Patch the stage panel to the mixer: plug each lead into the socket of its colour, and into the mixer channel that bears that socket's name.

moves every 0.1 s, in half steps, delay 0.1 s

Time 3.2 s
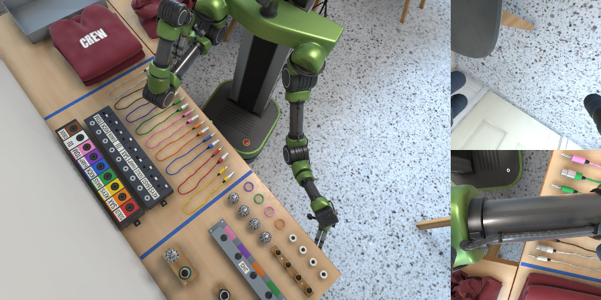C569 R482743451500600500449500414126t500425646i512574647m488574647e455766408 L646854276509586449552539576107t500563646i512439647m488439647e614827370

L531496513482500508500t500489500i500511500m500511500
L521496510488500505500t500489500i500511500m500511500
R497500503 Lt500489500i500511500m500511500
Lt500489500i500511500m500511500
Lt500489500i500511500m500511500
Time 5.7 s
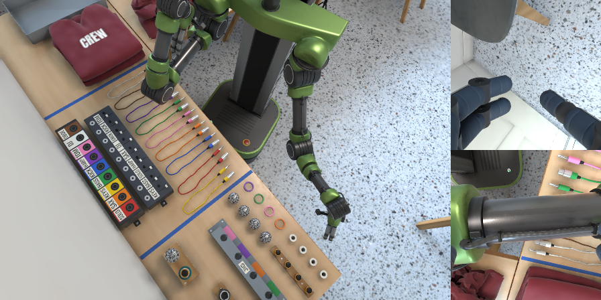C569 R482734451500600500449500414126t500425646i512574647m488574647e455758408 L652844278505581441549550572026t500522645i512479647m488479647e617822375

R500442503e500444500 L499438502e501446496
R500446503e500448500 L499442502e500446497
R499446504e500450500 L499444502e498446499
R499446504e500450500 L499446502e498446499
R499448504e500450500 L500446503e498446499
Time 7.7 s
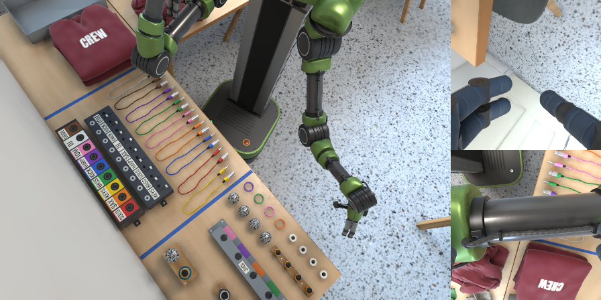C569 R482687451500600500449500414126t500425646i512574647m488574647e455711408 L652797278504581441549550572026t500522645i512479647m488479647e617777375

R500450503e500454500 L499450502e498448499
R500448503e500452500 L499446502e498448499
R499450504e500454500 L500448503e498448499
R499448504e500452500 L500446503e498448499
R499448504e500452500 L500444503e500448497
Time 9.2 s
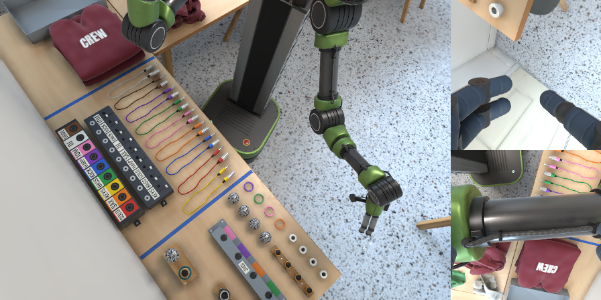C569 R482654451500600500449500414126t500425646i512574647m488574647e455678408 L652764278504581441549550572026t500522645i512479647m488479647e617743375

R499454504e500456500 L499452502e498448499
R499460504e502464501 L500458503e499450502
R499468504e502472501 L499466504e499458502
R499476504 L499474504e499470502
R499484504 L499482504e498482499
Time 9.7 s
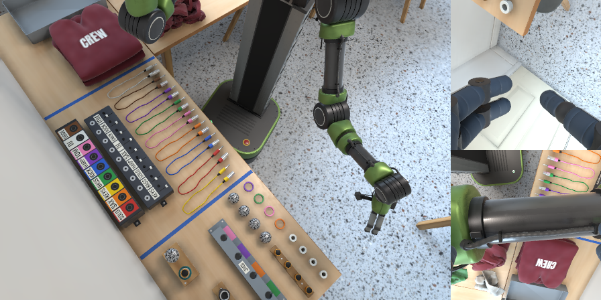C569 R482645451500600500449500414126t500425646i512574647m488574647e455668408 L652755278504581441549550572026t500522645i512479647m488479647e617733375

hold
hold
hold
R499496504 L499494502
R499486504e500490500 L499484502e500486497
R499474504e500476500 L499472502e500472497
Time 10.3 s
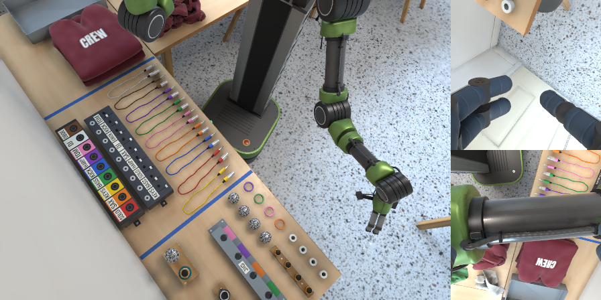C569 R482643451500600500449500414126t500425646i512574647m488574647e455666408 L652754278504581441549550572026t500522645i512479647m488479647e617731376

R499464504e500468500 L500462503e498464499
R499470504e500474500 L499468504e498468499
hold
hold
hold
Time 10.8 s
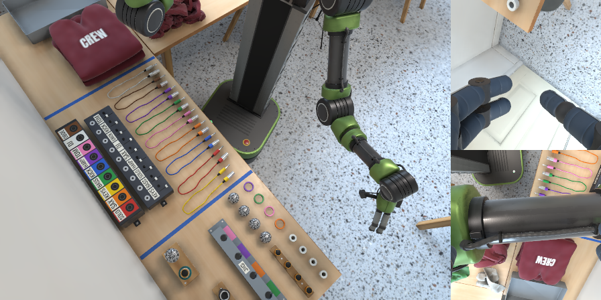C569 R482638451500600500449500414126t500425646i512574647m488574647e455661408 L652748278504581441549550572026t500522645i512479647m488479647e617725376

hold
hold
hold
R493510508510498501500t500506500i500494500m500494500 L493502505497498500500
R488522508520496501500t500512500i500488500m500488500 L486512507496496502500
R484532510529496504500t500511500i500489500m500489500 L481520507493494502500
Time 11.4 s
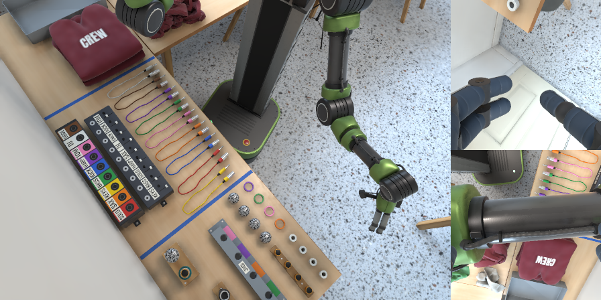C569 R482638451500600501449501414126t500426646i512572647m488572647e455662408 L651749278505581441549550572026t500522645i512479647m488479647e617725376

R481536510533494505500t500511499i500490499m500490499 L478524507492492503500
R480540511537492506500t500511499i500489499m500489499 L472528510489490504500
R478542513542490507500t500511500i500489500m500489500 L470530513489488504500
R478540516543488508500t500512500i500488500m500488500 L466532515488488505500
R478538516543488508500t500513500i500487500m500487500 L460534516486488507500
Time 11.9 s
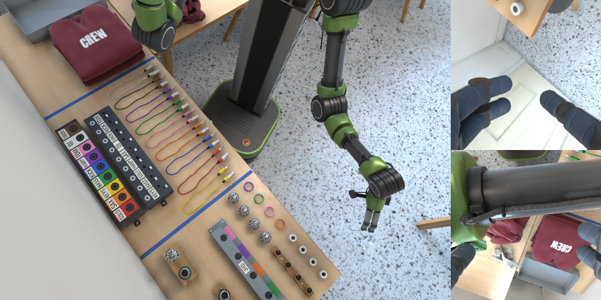C569 R478646453497596527453523414091t500445645i512553646m488553646e463680408 L646755279507577436543555571026t500522645i512479647m488479647e614730381

R477534514542486510500t500512500i500488500m500488500 L456534517485488508500
R477532514542486513500t500512500i500488500m500488500 L455534519485486508500
R475528513542484513500t500512500i500488500m500488500 L456530520486486509500
R475526513542484513500t500512500i500488500m500488500 L455530519486486509500
R477522512539482513500t500512500i500488500m500488500 L455526522486486509500
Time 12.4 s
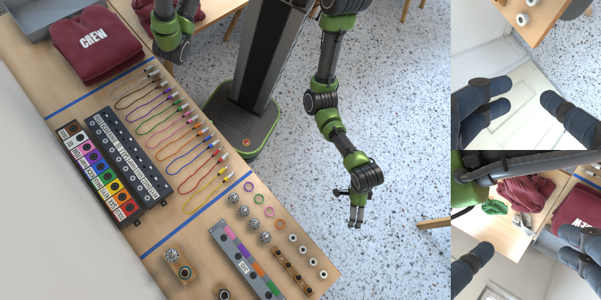C569 R473654457487582556459547422055t500464646i512536647m488536647e474702414 L638762283509570430532565569026t500522645i512479647m488479647e609736391

R477520509539480513500t500512500i500488500m500488500 L452526522486488509500
R478518507538480514500t500504499i500497499m500497499 L453522523487488512500
R476516506538478514500t500515495i500488497m500488497 L453522523487488512500
R476514503536478513500t500503500i500498500m500498500 L453520523487488512500
R476512500536476513500t500514495i500489497m500489497 L451518523488488514500
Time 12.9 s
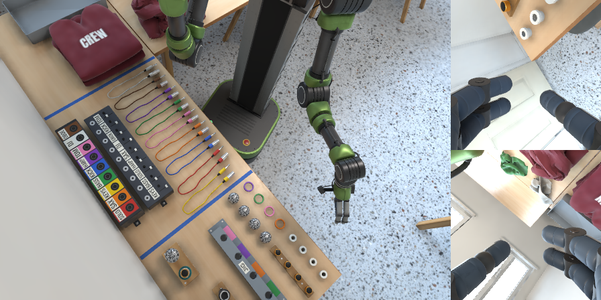C569 R467657459470559575465566434026t500479644i512522646m488522646e484719426 L628768287511564424520574565026t500522645i512479647m488479647e605740401

R476510497536476513500t500496502i500501501m500501501 L452516525488488514500
R476510495536476513500t500505499i500495499m500495499 L452514525488488514500
R475508492536474513500t500493503i500504502m500504502 L452512525488488514500
R477506490536474513500 L451512526490490515500
R479506487534472513500 L451510526490490515500
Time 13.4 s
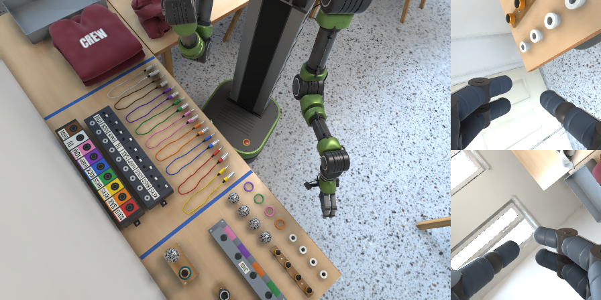C569 R462659458452533581469580449014t500485644i512516645m488516645e493732440 L618772292512559420506580559026t500522645i512479647m488479647e602743411

R480506483534472513500 L451510526490490515500
R481506479532470512500 L451508529491490516500
R481506476533470510500 L451506529490490518500
R483506474533470510500 L451504529490490518500
R484506470533470510500 L451504529491490516500
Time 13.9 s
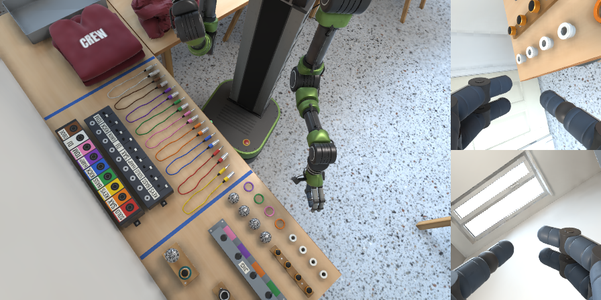C569 R457660453433508574471589465022t500480645i512519646m488519646e499740456 L607774298512554417491584554026t500522645i512479647m488479647e600745420

R486508467533470510500 L451504529493492518500
R489508464533470510500 L451502529493492518500
R492510461533470508500 L451502529494492519500
R493512459533468508500 L451500529493492520500
R496514456533468508500 L453500530494492519500
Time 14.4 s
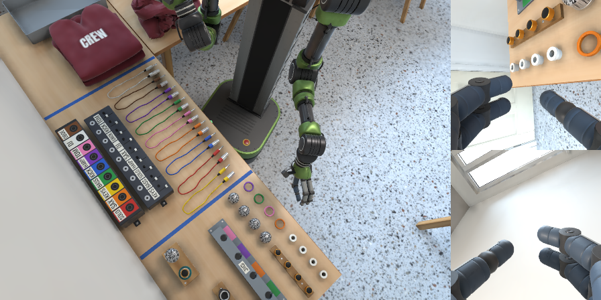C569 R453661445419486556471594482022t500480645i512519646m488519646e503744473 L596775304511551415476584548026t500522645i512479647m488479647e600745428

R497518455533468508500 L451498529494492519500
R499520452534470506500 L453498530496494520500
R501520453533470505500 L454496529496494520500
R501514469521480503500 L469498521
R502506486
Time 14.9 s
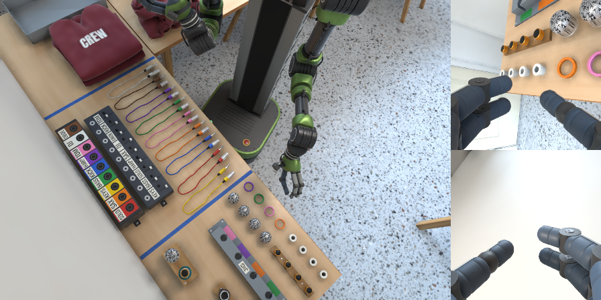C569 R452665434409471530470595500022t500480645i512519646m488519646e505745488 L586775311508550414461581544026t500522645i512479647m488479647e601745436

R500502497503496500500
hold
hold
R502498504
hold
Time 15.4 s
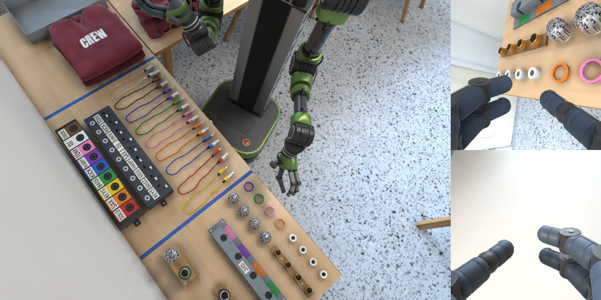C569 R452666431408470524469595503022t500480645i512519646m488519646e505745491 L584775312508550414459580543026t500522645i512479647m488479647e601745437

R502498504
R502496507 L502498504
hold
hold
hold
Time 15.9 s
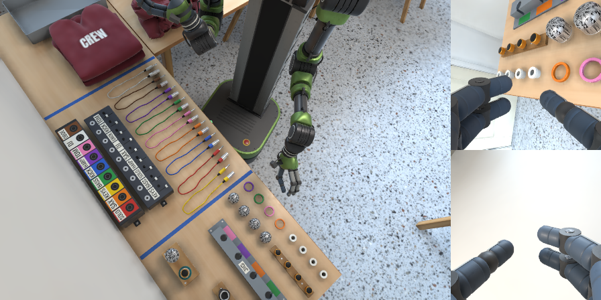C569 R452665432408470524470595503022t500480645i512519646m488519646e505745491 L584775312508550414459580543026t500522645i512479647m488479647e601745437

R503508484511490502500 L485498511499498507500
R506518466523480504500 L468496522498496514500
R509528453531472503500 L455494530497494519500
R512534450534470503500 L451492532497494521500
R513538448536470505500 L453494533497496521500
R517540446536470505500 L451492532499496523500
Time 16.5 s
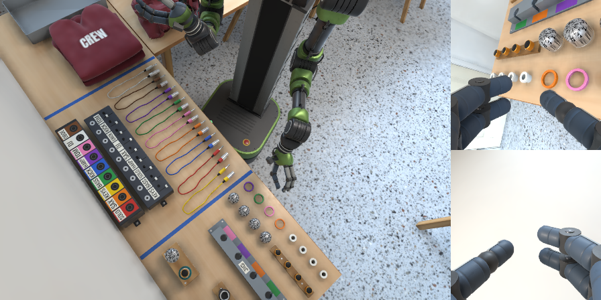C569 R453669424406466506467593514022t500480645i512519646m488519646e506745499 L578774316506550414450576541026t500522645i512479647m488479647e602745441

R520542446537472503500 L453494533500496521500
R522546447537472503500 L454492532500496521500
R523550449537472503500 L454492532500498521500
R525552450537472503500 L453492533502498523500
R527554454538474502500 L453490533503498521500
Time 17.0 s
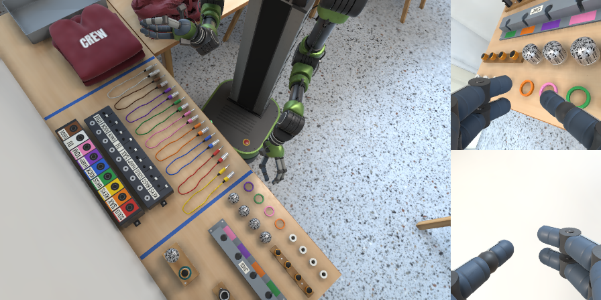C569 R457679411409467477461586531022t500480645i512519646m488519646e507743510 L567773323500551414437567539026t500522645i512479647m488479647e605744446

R527558454540476503500 L454488534503498521500
R530562457541476504500 L454490534503500521500
R530564457540476506500 L454490534503500521500
R530566462540478506500 L454488534504500522500
R529568464540478506500 L456488536506500521500
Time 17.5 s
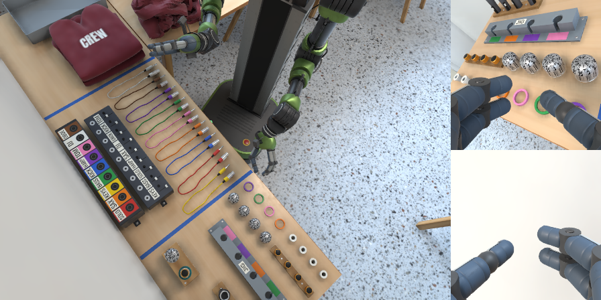C569 R462692400416476452452574548022t500480645i512519646m488519646e507740518 L557771331493553415427555540026t500522645i512479647m488479647e608743450

R530572465541480504500 L456488536506500521500
R530572468541480504500 L456486536506500521500
R531574471541478504500 L456486536506500521500
R531576474541478504500 L454488537506502521500
R531578477541478504500 L457486537507502519500
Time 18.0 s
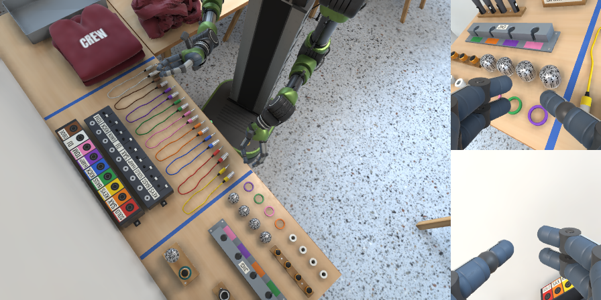C569 R469708391425492434442555560022t500480645i512519646m488519646e508739523 L547769339485555418419541542026t500522645i512479647m488479647e612743452

R531580479541478504500 L456486539509502521500
R529582482540478503500 L457484537509502521500
R529582485541478501500 L457486540509502521500
R528582490541478501500 L459484538507504519500
R525580493541480501500 L460484540508504518500
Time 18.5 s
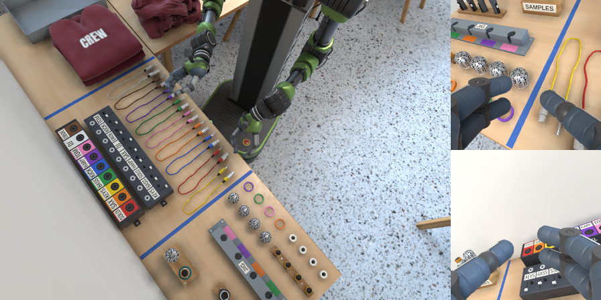C569 R475727386437513423431535563022t500480645i512519646m488519646e510738524 L538766348476557422414525545026t500522645i512479647m488479647e615742453

R524580497543480500500 L462484538508504518500
R523580498543480500500 L462484538510504516500
R519578503543480500500 L464486535510504516500
R516576506543480500500 L468486533508504515500
R512568508540480500500 L474488527507504514500
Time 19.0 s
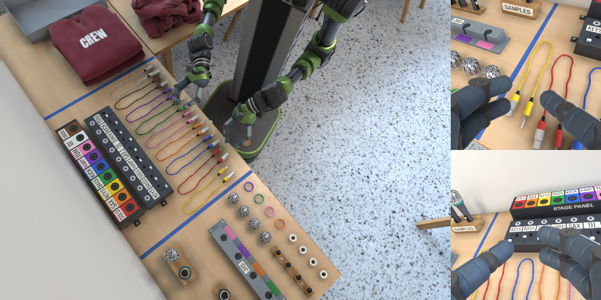C569 R480745385449538423421516560022t500480645i512519646m488519646e512739522 L529762356467559427413511548026t500522645i512479647m488479647e619741453

R506560511537484500500 L479490524506502511500
R504548511531486501500 L482492521506502508500
R502538510526490501500 L483492520505502507500
R502524507516492500500 L490494512503502505500
hold
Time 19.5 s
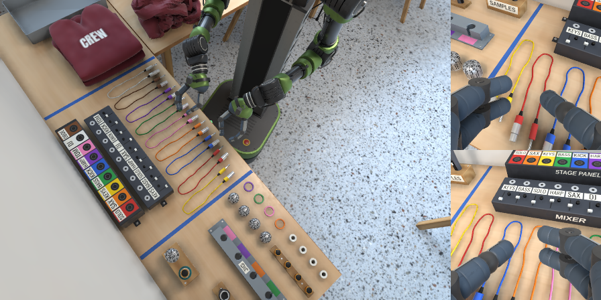C569 R482759387458558430415501552022t500480645i512519646m488519646e513740517 L524760362461560430414502550026t500522645i512479647m488479647e620741452

R500502503
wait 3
R500500500
R500500497 L500500500
hold
hold
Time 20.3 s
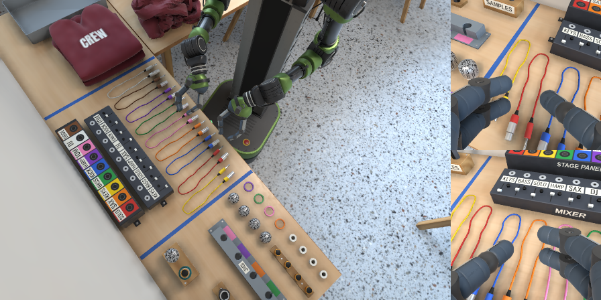C569 R482760387459560431414500550022t500480645i512519646m488519646e513741516 L523760362460560431414500551026t500522645i512479647m488479647e621741453

hold
B501500499
B505503491
R500500500 B512507475
B520511458
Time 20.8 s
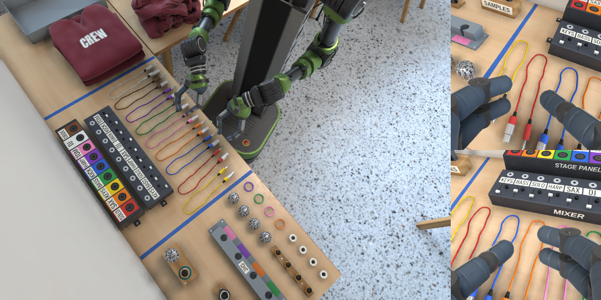C569 R480760387458560431415500552022t500480645i512519646m488519646e513741515 L521760362458560432415500552026t500522645i512479647m488479647e620741451

B527514445
B532517437
B534518434
B532517436
B528514443
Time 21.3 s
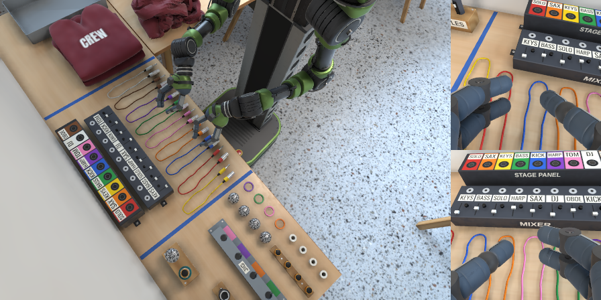C569 R461760389444560443428500570022t500480645i512519646m488519646e521741508 L495760355444560443428500570026t500522645i512479647m488479647e612741423

B521511456
B513507472
hold
hold
hold
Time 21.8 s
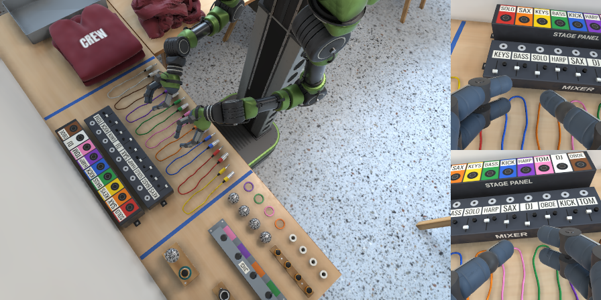C569 R451760392438560449437500577022t500480645i512519646m488519646e525741503 L481760355438560450437500578026t500522645i512479647m488479647e604741406

hold
hold
hold
hold
hold
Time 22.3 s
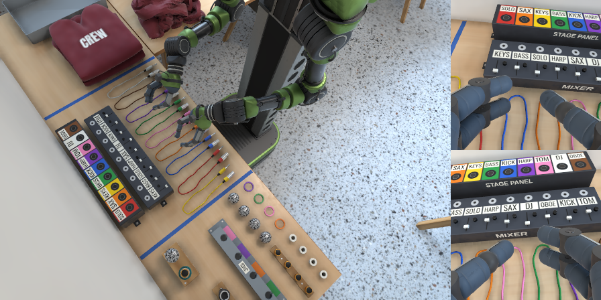C569 R451760392438560449437500577022t500480645i512519646m488519646e525741503 L481760355438560449437500577026t500522645i512479647m488479647e604741406

hold
R508508499505500494500 L504504501503500497500
R518520497510500488500 L506510500505498494500
R529534494519500482500 L508516497508498491500
R538544493522498477500 L511522496509496489500
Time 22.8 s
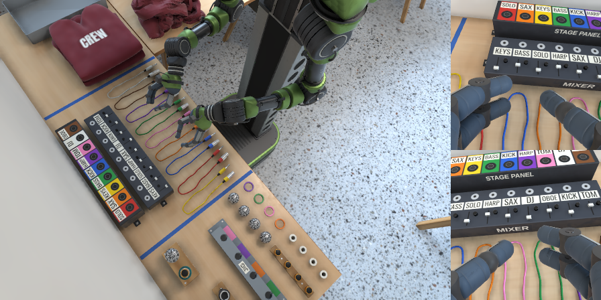C569 R453762392441564451437500577022t500480645i512519646m488519646e524741502 L482761355440562450436500577026t500522645i512479647m488479647e603741406

R546550492526498473500 L514526496512496486500
R552554495529498470500 L515528497513496485500
R555556498529498470500 L518528497516496482500
R558558500530498468500 L520530499514496481500
R560558501528500468500 L520530499516496479500
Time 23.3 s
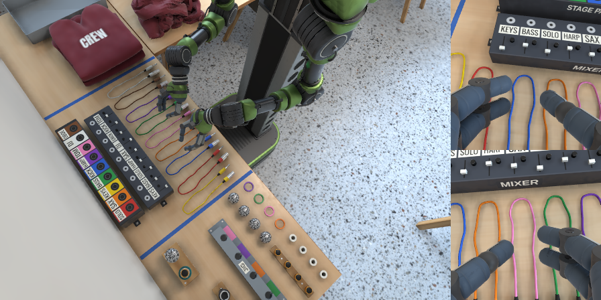C569 R464775390457584465435499576022t500480645i512519646m488519646e518743498 L485767354449573455434500575026t500522645i512479647m488479647e601742406

R561558503529500467500 L521528500516494482500
R563558504530498468500 L521526500516494482500
R564558505530498468500 L523526501516494482500
R566558507529498470500 L521524503516496482500
R564558508528498468500 L523520504514496483500
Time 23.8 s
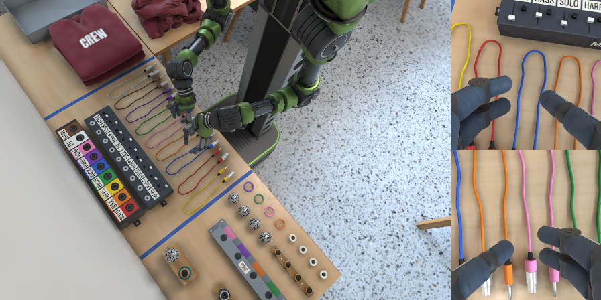C569 R478788391480597485434498576022t500480645i512519646m488519646e513745491 L490774354462584462432502573026t500522645i512479647m488479647e597743405

R562554508526498470500 L520516504512496484500
R557548507525498471500 L517512504510496485500
R549538508521498479500 L513510503509498489500
R537528506516500482500 L510508504507498492500
R522516506509500489500
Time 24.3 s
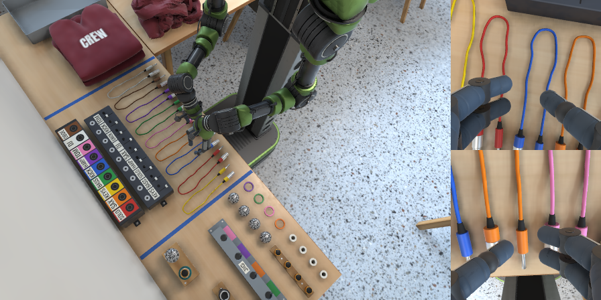C569 R491799392501600503433499574022t500480645i512519646m488519646e510745485 L494778355472591469430503571026t500522645i512479647m488479647e594744404

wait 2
R502500501
hold
R502502501
R502514501500502500500
R502530501500506500500
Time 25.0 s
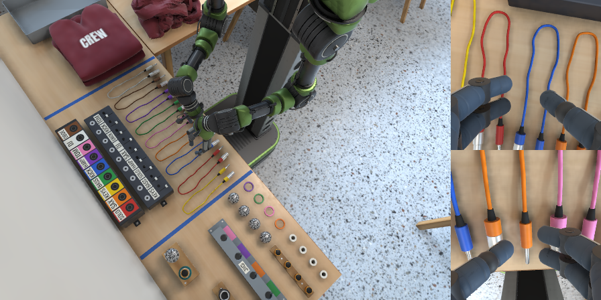C569 R492801393505600505433499574022t500480645i512519646m488519646e509745483 L494778355474591469430504571026t500522645i512479647m488479647e593744403

R500544503500508500500
R500548503
R500542503499504502500
R502532501t500503500i500496500m500496500
R502520501t500504500
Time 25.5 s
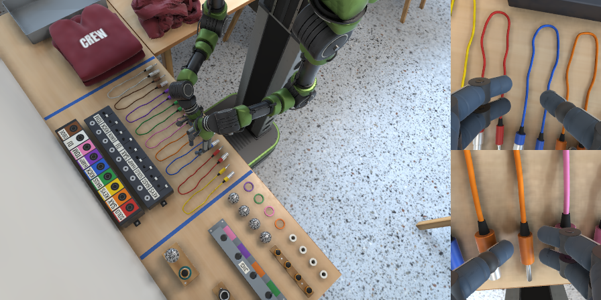C569 R492809393505600505436499577022t500480645i512519646m488519646e509745484 L494778355474591469430504571026t500522645i512479647m488479647e593744403

R502510501t500504500i500495500m500495500
Rt500504500i500496500m500495500
R500506503t500504500i500496500m500495500 L502500501
Rt500504500m500495500
Rt500499500i500496500m500501500
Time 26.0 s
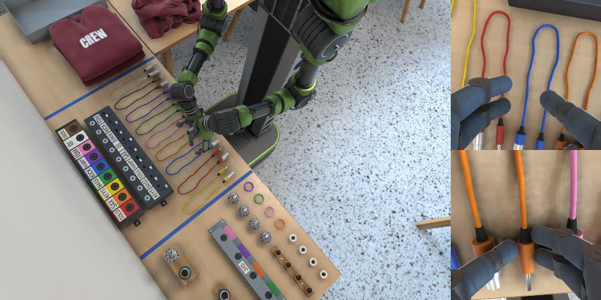C569 R493811392504600505437499577012t500484645i512513646m488513647e509745484 L494778355474591469430504571026t500522645i512479647m488479647e593744403

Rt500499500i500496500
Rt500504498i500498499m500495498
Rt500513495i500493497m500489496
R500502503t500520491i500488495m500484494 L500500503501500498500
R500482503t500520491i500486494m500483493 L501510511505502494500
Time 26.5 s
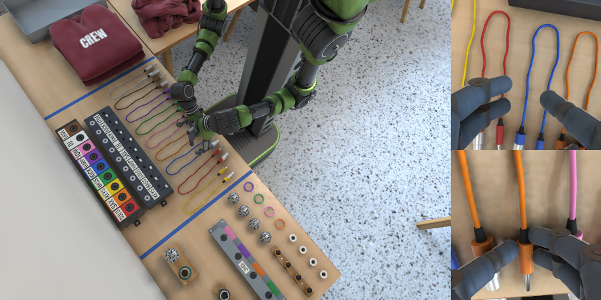C569 R492811393504600504437499577009t500486645i512511646m488512646e509745484 L494778355474591469430504571026t500522645i512479647m488479647e593744403

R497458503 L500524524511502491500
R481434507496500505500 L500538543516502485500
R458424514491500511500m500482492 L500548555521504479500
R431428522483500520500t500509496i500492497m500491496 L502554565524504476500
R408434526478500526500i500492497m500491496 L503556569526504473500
